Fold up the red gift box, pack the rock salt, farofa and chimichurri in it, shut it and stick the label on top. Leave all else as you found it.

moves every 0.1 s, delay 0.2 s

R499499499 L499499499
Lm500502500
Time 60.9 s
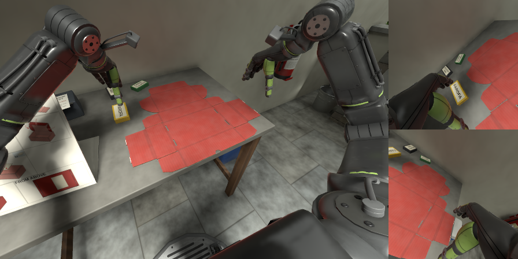C546 R550564363500600500462500592096t515488623i521606624m504606625r487607622l472604602e604567308 L435569358500600499538499407096t515512623i521394624m504394625r487393622l472396602e402554280

Li498500500m500519499r500511501l500502501
R500498498 Li496500500m500544485r500542494l502524507
Li495500500m501555462r502563467l506554496
Lm502540457r503550448l507560468
Li498500500m502517470l505537455
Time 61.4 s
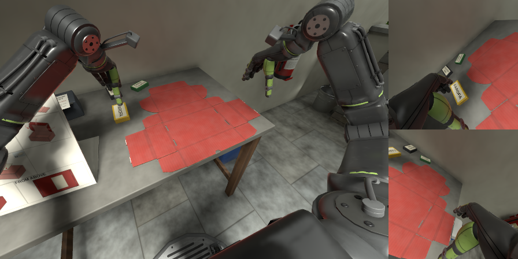C546 R550564363500600500462500592096t515488623i521606624m504606625r487607622l472604602e604567308 L435569358500600499538499407080t515512623i517394624m504440608r488439613l474424609e402554280

Ll501510465
Lm500501494l500500486
Lm500500495r500499495l500499494
Rm500498500
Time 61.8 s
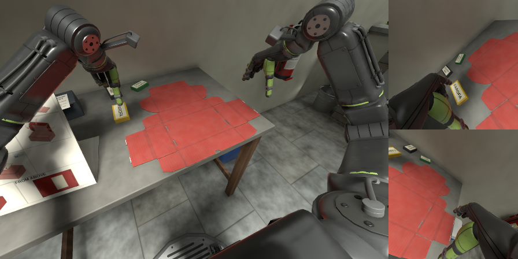C546 R550564363500600500462500592096t515488623i521606624m504606625r487607622l472604602e604567308 L435569358500600499538499407072t515512623i515395624m506457578r490461570l478461563e402554280

Ri498500500m500481499r500489501l500498501
Ri496500500m500456485r500458494l502476507
Ri495500500m502445462r502437467l506446496
Rm502460457r503450448l507440468
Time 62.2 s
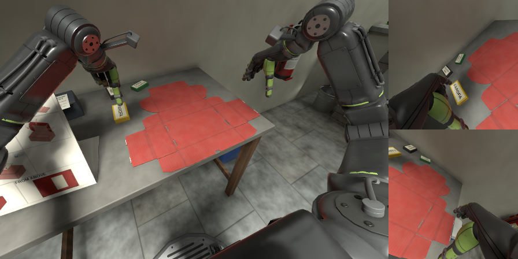C546 R550564363500600500462500592096t515488623i520606624m504593625r487599622l472602603e604567308 L435569358500600499538499407072t515512623i515394624m506457574r490460566l479461560e402554280

Ri498500500m502483470l505463455
Rr501497480l501490465
Rm500499494l500500486
Rm500500495r500501495l500501494
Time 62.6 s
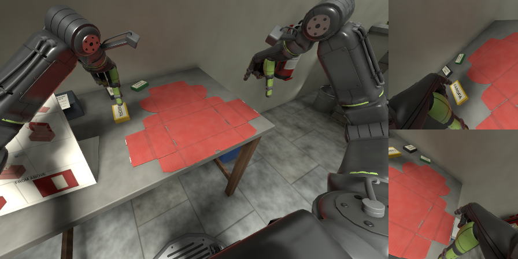C546 R550564363500600500462500592071t515488623i516605624m506544580r490539572l479538570e604567308 L435569358500600499538499407072t515512623i515394624m506457574r490460566l479461560e402554280

B498496501
Rr500500498 B492486503
Rr500500499 L502498498 B484473506
B476461508
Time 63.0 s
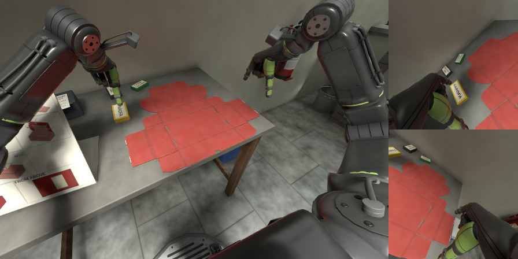C546 R551564363501600500462500592072t515488623i515606624m506543574r490540567l478539560e606567308 L435570358501600499538499407072t515512623i515394624m506457574r490460566l479461560e404554280

B472454510
B471451511
B472453511
B476460509
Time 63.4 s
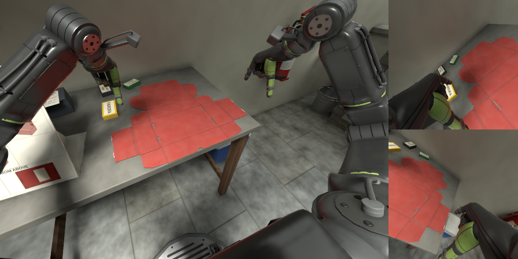C546 R550564363500600500462500592072t515488623i515606624m506543574r490540566l479539560e604567308 L435568358500600500538500407072t515512623i515394624m506457574r490460566l479461560e402554281

B482470507
B489482504
B496492502
B498489502
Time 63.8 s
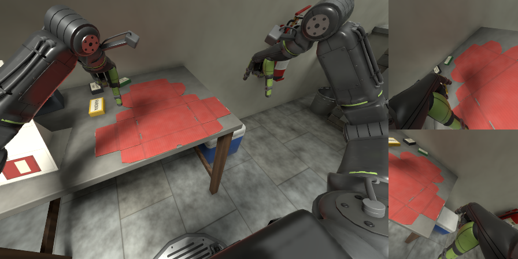C546 R549564363500600500462500592072t515488623i515606624m506543574r490540566l479539560e602567309 L434569358500600499538500407072t515512623i515394624m506457574r490460566l479461560e400554280

B495477505
B492463509
B489454511
B488450511
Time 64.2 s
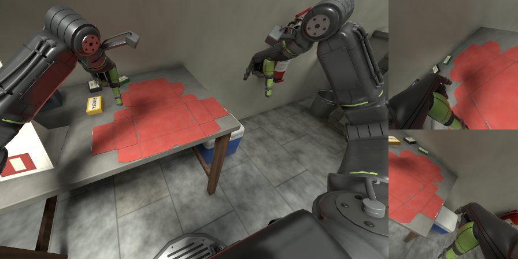C546 R551564363501600500462500592072t515488623i515606624m506543574r490540566l479539560e607567308 L435569358501600499538499407072t515512623i515394624m506457574r490460566l479461560e404554281

B488451511
B491458510
B493469507
B496482504
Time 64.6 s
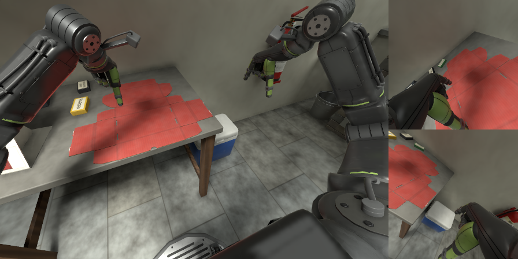C546 R550564363500600500462500592072t515488623i515606624m506543574r490540566l479539560e603567308 L434569358499600499538500407072t515512623i515394624m506457574r490460566l479461560e401554280

hold
hold
hold
hold
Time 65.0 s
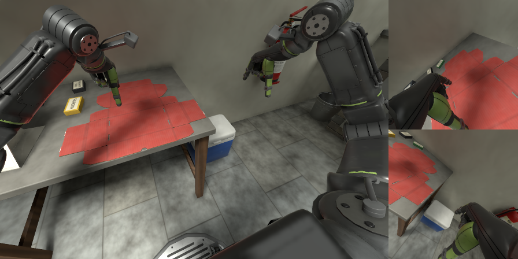C546 R549564363500600500462500592072t515488623i515606624m506543574r490540566l479539560e604567309 L434569358500600499538499407072t515512623i515394624m506457574r490460566l479461560e401554280

hold
hold
hold
hold
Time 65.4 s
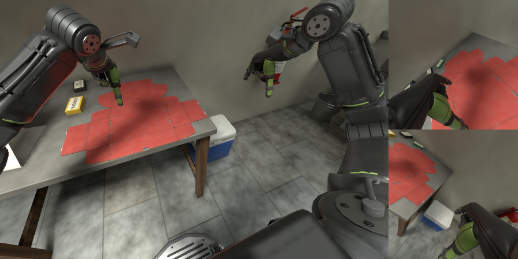C546 R550564363500600500462500592072t515488623i515606624m506543574r490540566l479539560e604567308 L435569358500600499538499407072t515512623i515394624m506457574r490460566l479461560e402554280

hold
hold
R490504505499500500500t500503501i500497501 L491503499499500500500t500497501i500503501
R480509510t500511503i500489503m500500498r500500498l500500498 L483507499t500489503i500511503m500500498r500500498l500500498
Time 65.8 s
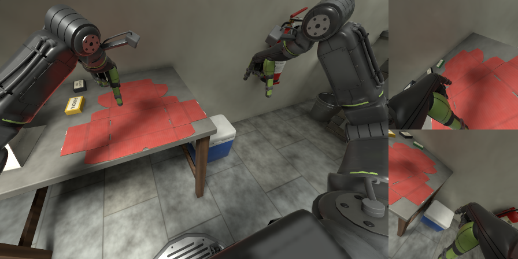C546 R550564363500600500462500592072t515488623i515606624m506543574r490540566l479539560e605567308 L435569358500600499538499407072t515512623i515394624m506457574r490460566l479461560e402554280

R475511513498500499500t500503501i500497501m501500500r499500500l501500500 L478510499499500499500t500497501i500503501m500499500r500500499l501500500
R475510513t500515503i500485503m500500498r500500498l501500498 L478509498498500499500t500485503i500515503m500500498r500500498l500500498
R476511513499500499500t500501499i500500499m500500501r500500501l500500501 L479508498498500499500t500499499i500500499m500500501r500500501l500500501
R477511512499500499500t500505501i500494501m499500500r500501500l500500499 L480509498t500495501i500506501m500501500r499500500l500500499
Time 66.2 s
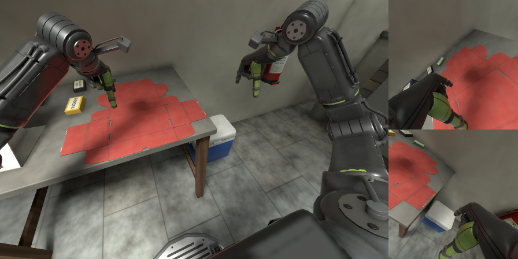C546 R542568368501600497462503592062t515494625i515599626m507543573r490540565l479539559e599569313 L428573358501600497538497407062t515506625i515401626m506456573r490460565l479461559e399556278

R477511512498500499500t500496498i500504498m500500502r500500501l500500501 L479509498499500499500t500504498i500496498m500500501r500500501l500500501
R477510513t500504501i500495501m500501500 L479509499498501499500t500496501i500505501
R476511513499501500500t500516501i500484501m500500497r500500498l500500498 L479509499t500484501i500516501m500500497r500499498l500500498
R476511512499501499500t500501499i500499499m500500501r500500501l500500501 L479509498499500499500t500499499i500501499m500500501r500500501l500500501
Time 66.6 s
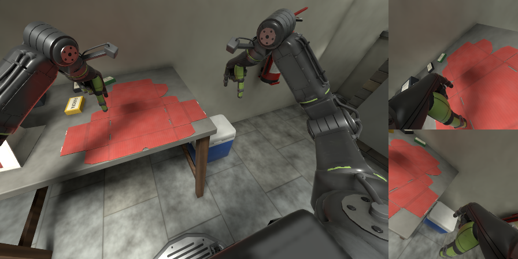C546 R531574375502600495462506592054t515499625i515593626m506544574r490540566l479539559e587572321 L418577357502600494537494407055t515501625i515407626m506457574r490460566l478461559e395559275

R476511512498500499500m500500501r500500501 L479508498499500499500r500500501
R477510512t500494498i500506498m500500502 L479509498498500499500t500506498i500494498
R477510513499500500500t500501499i500499499 L479509499t500499499i500501499
R476511513499500499500t500504500i500495500 L480509499498500500500t500496500i500505500
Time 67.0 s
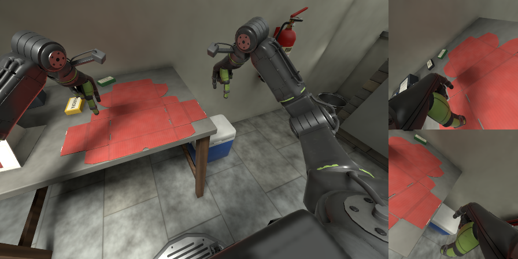C546 R522578380503600492462509592050t515502625i515591626m506544574r490540566l478539560e580573325 L410581357503600492537492407050t515498625i515409626m506457574r490460566l478461560e393561273

R476511512499500499500t500505500 L480509498498500500500t500495500
R477511512499500499500t500510500i500490500m500500499r500500499l501500499 L479509498499500499500t500490500i500510500m500500499r500500499l501500499
R477511512498500500500t500521499i501479499m500500497r500500497l501500497 L479509498499500499500t500479499i501521499m500500497r500500497l501500497
R477511512t500504500i500496500m501500500r500501500l501500500 L480509499498500499500t500496500i500504500m500499500r500500501l501500500
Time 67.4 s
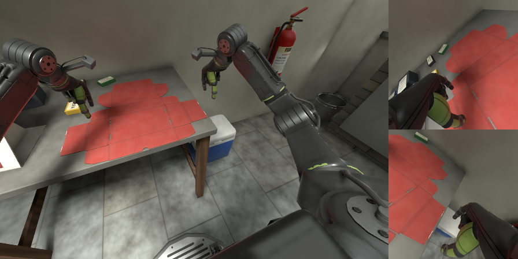C546 R511584386505599489462512592041t515508624i515584625m506544574r490540566l479539560e568574329 L400586357504599489537488408041t515492624i515416625m506457574r490460566l478461560e390563270

R477511513499500499500t500501500i499500500m500500501r500500501l500500501 L480509499t500499500i499500500m500500501r500500501l500500501
R477510513499501499500i499505500 L480509499499500500500i499495500
R476511512499501499500 L479509498498500500500
R477511512499500499500t500503500i500498500 L480508498498501499500t500497500i500502500e499498499
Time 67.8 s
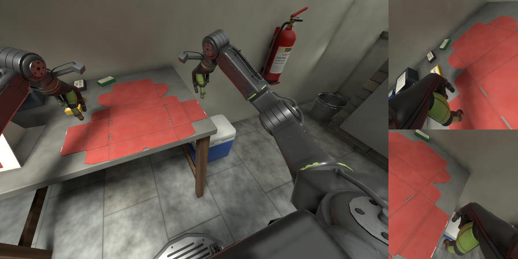C546 R501589392505599486463515592030t515515624i515577625m506544574r490540566l479539559e558573331 L391591357505599487536486408030t515485624i515423625m506456574r490460566l479461559e389564269

R477511512499500499500t500507499i501493499r500500499l500500499 L480508498t500493499i501508499m500500499l500500499e498498499
R479510512499500500500t500502500i500498500r500501500l501500500 L481507499499500500500t500498500i500502500m499500500l501500500e500498500
R487505507t500509499i500493499m500500499r500500499l500500499 L489505499t500491499i501507499m500500499r500500499l500500499
R496501502500500500500t500498501i500502501m500500501r500500501l500500501 L497500499500500500500t500502501i500497501m500500501r500500501l500500501
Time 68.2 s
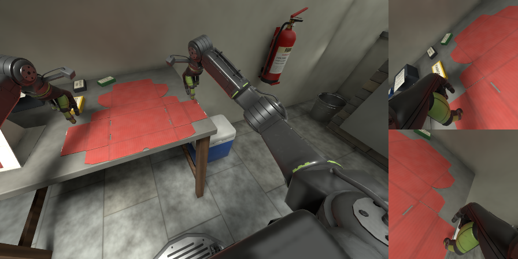C546 R491595398507598484463517591023t515520624i516573625m506544574r490540565l479539559e546571332 L383595356506599484536483408023t515480624i515428625m506457574r490460566l479461559e389563268

Rt500498500m500500501 L501499499t500502500
Rm500500501 Lr500500501
hold
hold
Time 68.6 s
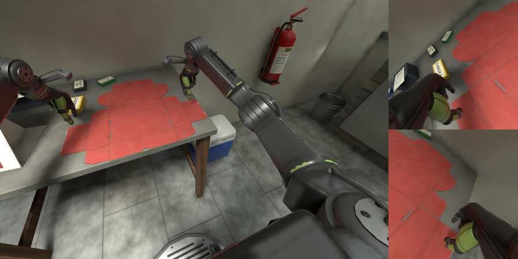C546 R490595399507598484463517591025t515519624i516575626m506543574r490540566l479539560e545571332 L382595356506598484536483408025t515481624i516425626m506457575r490460567l479461560e389563268

R501498498 L501498499
hold
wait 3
L501498499e499495499
Le497489498
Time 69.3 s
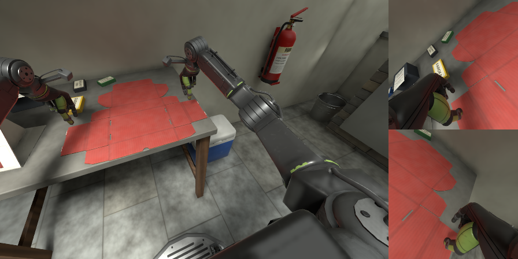C546 R490595399507598484463517591025t515519624i516575626m506543574r490540566l479539560e545571332 L382595356506598484536483408025t515481624i516425626m506457575r490460567l479461560e389563268

R501498499 Le496485497
Le496484496
Le497485498
Re498500500 Le498485498
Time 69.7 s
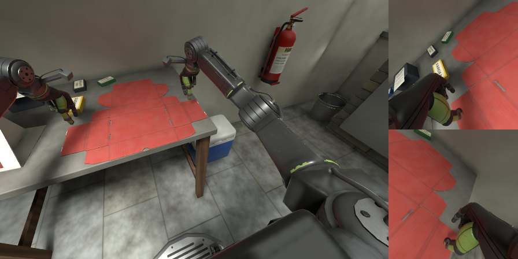C546 R490595399507598484463517591025t515519624i516575626m506543574r490540566l479539560e545571333 L382595356506598484536483408025t515481624i516425626m506457575r490460567l479461560e387557266

hold
hold
hold
hold
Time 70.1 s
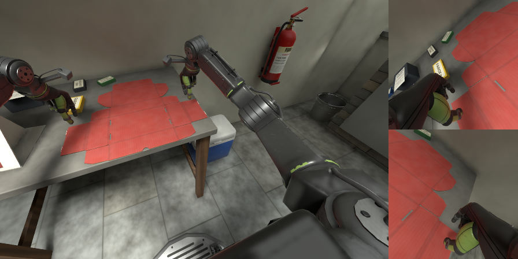C546 R490594399507598484463517591025t515519624i516575626m506543574r490540566l479539560e545571333 L382595356506598484536483408025t515481624i516425626m506457575r490460567l479461560e386553266

hold
Re505491502
R500498499e509484503
Re509483503
Re509483502
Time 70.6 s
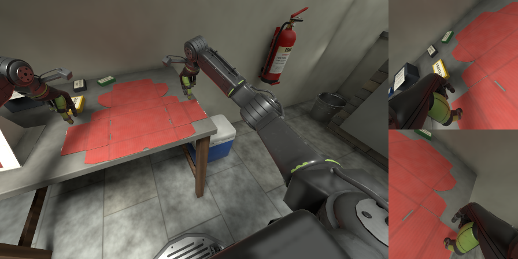C546 R490595399507598484463518591025t515519624i516575626m506543574r490540566l479539560e547568333 L382595356506598484536483408025t515481624i516425626m506457575r490460567l479461560e386553266

R500499499e507482502 L500499499
Re506483501
Re505482501
Re504482501
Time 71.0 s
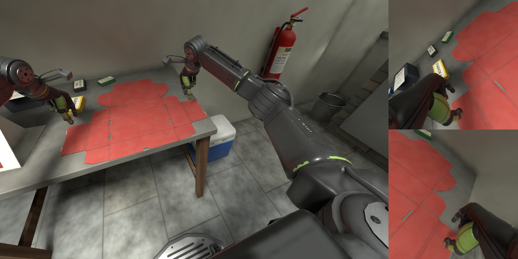C546 R490595399507598484464518591025t515519624i516575626m506543574r490540566l479539560e550562334 L382595356506598484535483408025t515481624i516425626m506457575r490460567l479461560e386553266

Re503484501
R500498499
hold
hold
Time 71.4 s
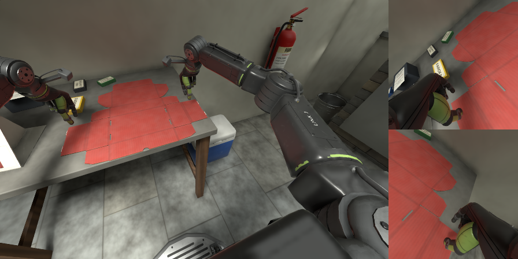C546 R490595399507598484464518591025t515519624i516575626m506543574r490540566l479539560e553554334 L382596356506598484536483408025t515481624i516425626m506457575r490460567l479461560e386553266

hold
hold
R501507500 L501507499
R502516501 L501516499
R503519501 L501520499
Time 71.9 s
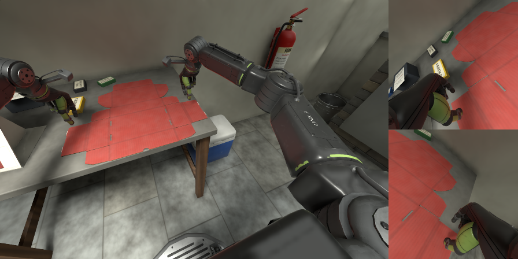C546 R490595399507598483464518591025t515519624i516575626m506543574r490540566l479539560e553555334 L382596356506598484536483408025t515481624i516425626m506457575r490460567l479461560e386554266

R502516501 L501518499
R501509500e501501499 L501511498
Ri499501500e499500500
Ri499502500
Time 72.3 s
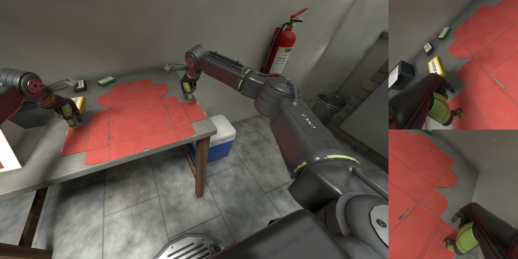C546 R491602400506598484464518591025t515519624i516574626m506543574r490540566l479539560e553558334 L382604356506598484535482408025t515481624i516425626m506457575r490460567l479461560e386558265

hold
R502503497 Li499501499
R505503491 L504501492
R508503485i500502500 L507501484e490499489
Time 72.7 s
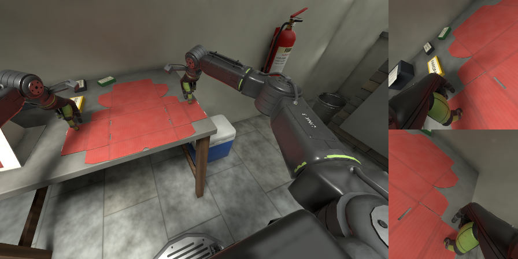C546 R490602400506599484463517592024t515519624i515574625m506543574r490540566l479539560e554557334 L382603356506599485535483408025t515481624i516425626m506457575r490460567l479461560e385558265

R511503481 L509501480i500501500e488497486
R512503480499500499500i500498500 L511501480
R514503479i500497500 L514501478i500502501
R516503476i500496500 L516501475
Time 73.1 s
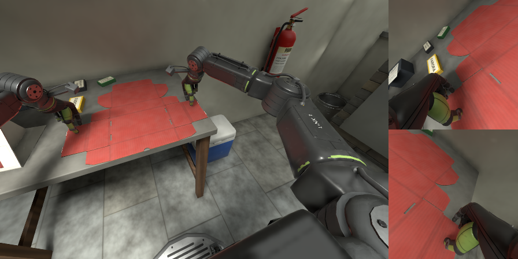C546 R493602394506599485464516592027t515519624i515578625m506543574r490540566l479539560e562558333 L385604351506599485536484408026t515481624i515424625m506457575r490460567l479461560e381557259

R518502474 L518501472499499499500
R518502473i501495500e526499492 L518502471i501504500
R518502473499499499500i501495500e526497491 L518502472i501505500
R518502473 L518502472
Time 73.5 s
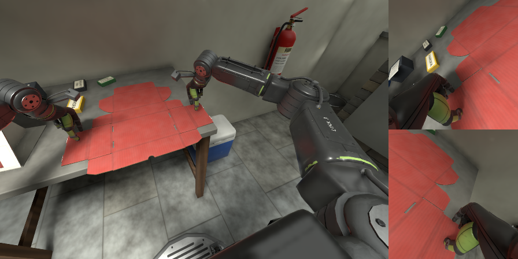C546 R500602385506599485464516592026t515519624i515577625m506543574r490540566l479539560e573558330 L392603341506599485536484408026t515481624i514423626m506457575r490460567l479461560e375558251

R518501473i500496500 L518502471
R517501475 L517502473i501504499
R510501483 L511502482498499500500
hold
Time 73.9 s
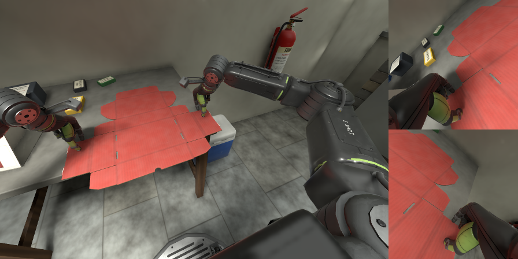C546 R507602374506599485463516591025t515519624i515574625m506543574r490540566l479539560e583558326 L399603329506599485537484408026t515481624i515425626m506457575r490460567l479461560e372558244

R501501498
Li500501500
R501498498i500499500 L501498498
R501482498499500500500i500500501 L501482498i500500501
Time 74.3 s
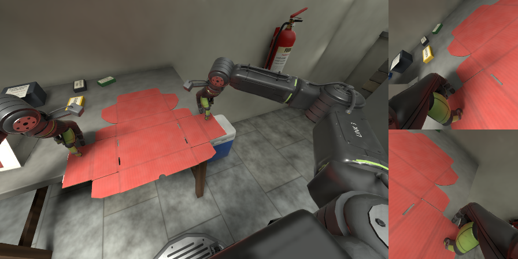C546 R508602372506599485463516591024t515519624i515573625m506543574r490540566l479539560e584558325 L401603327506599485537483409024t515481624i516427625m506457575r490460567l479461560e372558243

R500467499 L500467499i500499500e500485503
R500473499i500501500e497491502 L500473499e501486502
Ri500501499e498497501 Li500498500
L500499499
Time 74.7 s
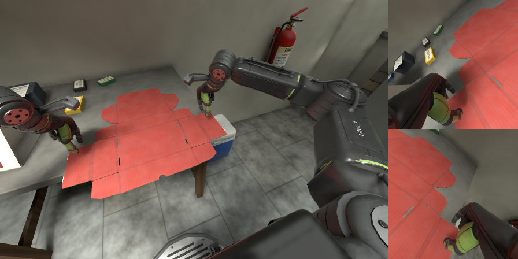C546 R509594371506599484463517591025t515519624i515574626m506543574r490540566l479539560e584555325 L401595326506599484537483409025t515481624i516427625m506457575r490460567l479461560e372554244

hold
B499500500
B491498500
B476496500
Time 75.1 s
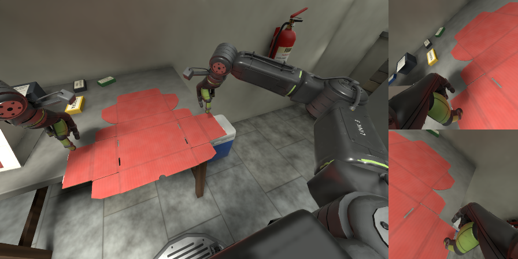C546 R509594371507598484463517591025t515519624i515575625m506543574r490540566l479539560e584554325 L401595326506598484537483409025t515481624i516425625m506457575r490460567l479461560e372554244

B462494500
B455492499
B457492499
B467494500
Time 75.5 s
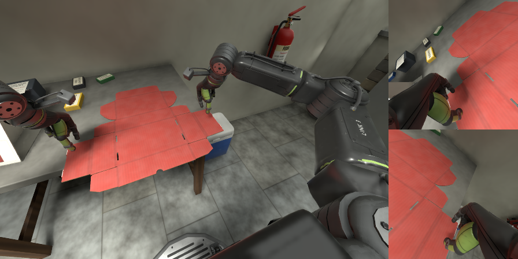C546 R509594370507598484463518591025t515519624i515575625m506543574r490540566l479539560e585554324 L401595325507598483537482409025t515481624i516425625m506457575r490460567l479461560e373553242

B485498500
hold
hold
L499501501
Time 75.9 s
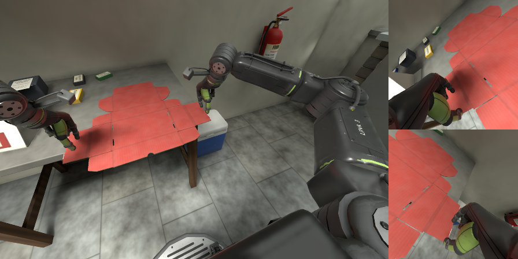C545 R508593372506599485463517591025t515519624i515575625m506543574r490540566l479539560e582555328 L400594327506599484537483409026t515481624i516425625m506457575r490460567l479461560e371554246

hold
hold
hold
hold
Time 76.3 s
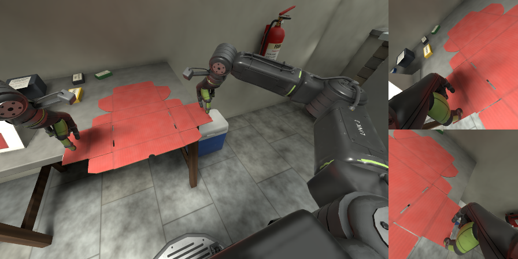C546 R509594371507598484463517591025t515519624i515575625m506543574r490540566l479539560e584554325 L401595326506598484537483409026t515481624i516425625m506457575r490460567l479461560e372554244

hold
hold
R488499496501499501500t500497500i500503500 L493500511506499492500t500498500i500503500
R476499492502497501500t500494500i500506500 L486500523512499484500t500494499i500506499m500500499r500500499l500500499
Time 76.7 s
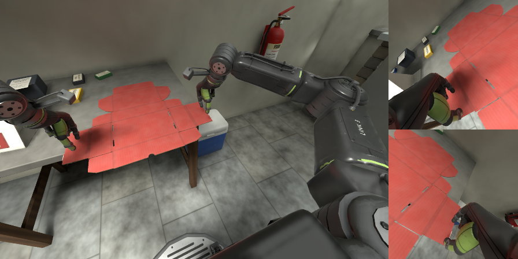C546 R509594371507598484463517591025t515519624i515575625m506543574r490540566l479539560e584554325 L401595326506598484537483409026t515481624i516425625m506457575r490460567l479461560e372554244

R469499491503496501500i500505500 L480502527515499481500t500496500i500504500
R469499492503497501500t500495500i500505500 L480502528515499481500t500493499i500507499m500500499r500500499
R471499492502497501500t500496500 L481502528515499481500t501483497i502517496m500500497r500500497l501500498
R472499492502497502500t500495500i500505500 L482501529515499481500t499498501i499503501m500500501r500500501l501500500
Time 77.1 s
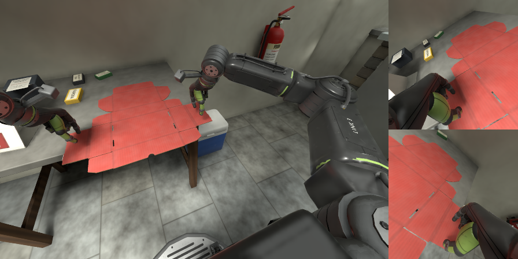C546 R499594369506599487459514590033t515514624i515580625m506543574r490540566l479539560e577555329 L396596337528596500535489407019t515477624i516429625m506457574r490460566l478461559e371560241

R472500492502497502500 L483502529515500481500t500501501i499499501r500500501
R471500491502497501500t500496500i500505500e479498507 L483503530515500481500t500500501i499500500m500500501r500500501l500500501
R471500491502497501500t500496500 L482503530515500481500t501484496i502516495m500500497r500500498l500500498
R471499492503497502500t500495500i500504500 L483503528514500483500t500498500i500501500m500499500r499500500l500500501
